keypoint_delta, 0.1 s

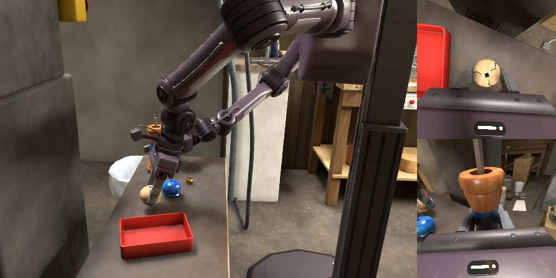R -168 402 1049, -81 17 -56, -57 0 82, 40. L -135 431 819, -33 94 -9, -26 0 96, 53. Base. Camera 1195, 1 32 95, 100 -3 0

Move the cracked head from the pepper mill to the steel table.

R500500500495499508506499492 L500514499501501490498501509 B500500500
